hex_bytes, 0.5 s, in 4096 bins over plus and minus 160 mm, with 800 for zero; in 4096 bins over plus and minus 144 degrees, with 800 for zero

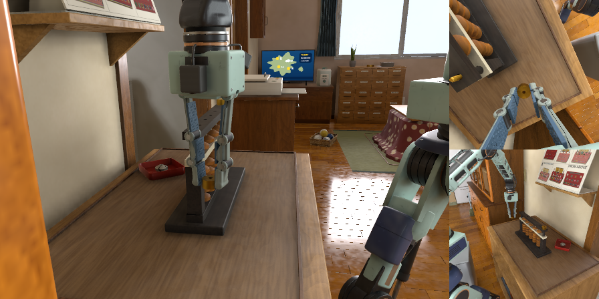R -26 189 538, 0 100 0, 91 0 -42, 25. Base. Camera 339, 0 27 96, 100 2 0

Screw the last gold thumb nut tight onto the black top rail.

90572545A8088004D7E0A800800800
